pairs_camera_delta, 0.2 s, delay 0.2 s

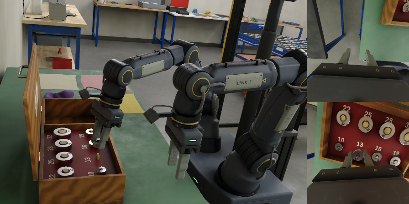R -169 122 970, -30 93 22, -60 -37 71, 33. L 56 160 774, -13 92 37, -28 -39 88, 46. Base. Camera 616, 12 -92 -37

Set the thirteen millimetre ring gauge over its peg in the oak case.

R: position x=+0 y=+2 z=+3 grip=-8 | L: position x=+0 y=+0 z=+0 | base forward=+0 left=+0 turn_left=+0.0
